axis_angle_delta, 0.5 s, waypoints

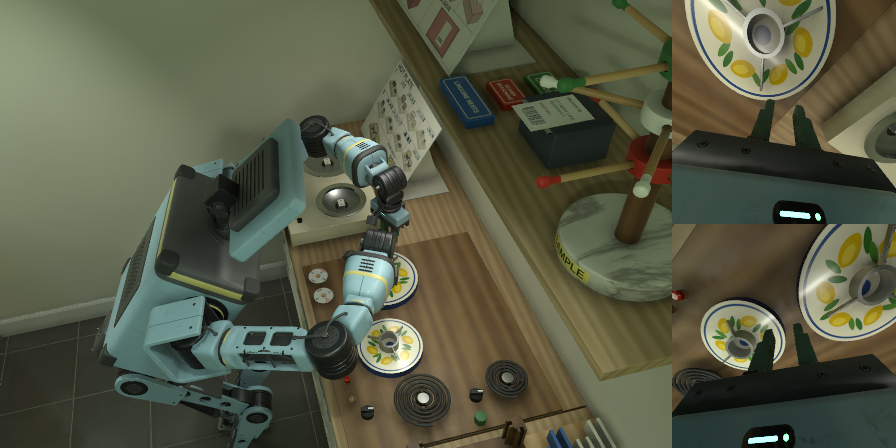R 522 -67 99, 1 0 -100, 23 97 1, 27. L 567 154 101, 0 0 -100, -60 80 0, 27. Base. Camera 439 -1111 1420, -1 71 -70, 100 -4 -6

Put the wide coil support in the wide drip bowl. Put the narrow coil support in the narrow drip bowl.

right position: 0.0 0.1 0.0; rotation: -0.99 0.05 0.16 0.1
left position: 0.0 0.0 0.0; rotation: -0.51 -0.86 0.05 0.1
base: 0.0 -1.2 -4.7
